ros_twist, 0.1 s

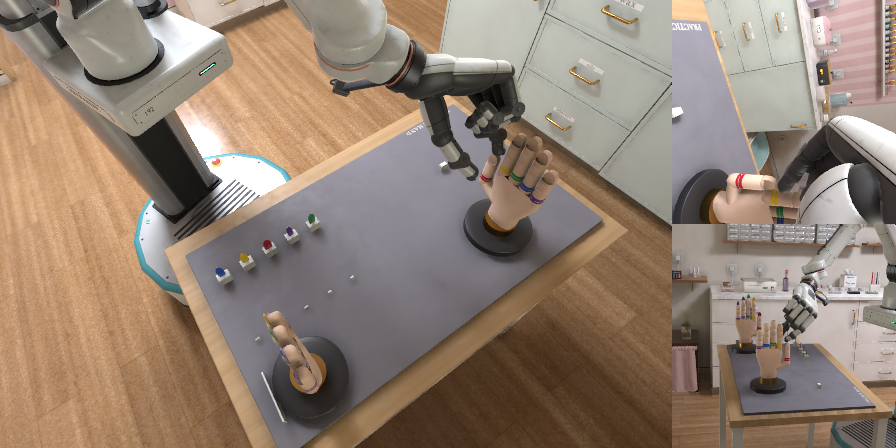R 795 183 910, 65 -12 -75, 20 98 3, 28, tips 21 32 177, 22 100 178, 9 62 106, -14 57 94, -30 56 84. Base. Camera 884 -256 1373, -38 37 -85, 79 61 -8

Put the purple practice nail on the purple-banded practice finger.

twist: {linear: {x: -0.012, y: -0.007, z: 0.005}, angular: {x: 0.00, y: 0.05, z: -0.09}}
gripper: {position: 0.026}
thumb: {thumb_x: -0.001, thumb_y: 0.029, thumb_z: 0.000}
index: {index_x: -0.004, index_y: -0.028, index_z: 0.000}
middle: {middle_x: 0.000, middle_y: 0.000, middle_z: 0.000}
ring: {ring_x: 0.000, ring_y: 0.000, ring_z: 0.000}
little: {little_x: 0.000, little_y: 0.000, little_z: 0.000}
cmd_vel: {linear: {x: 0.000, y: 0.000}, angular: {z: 0.00}}
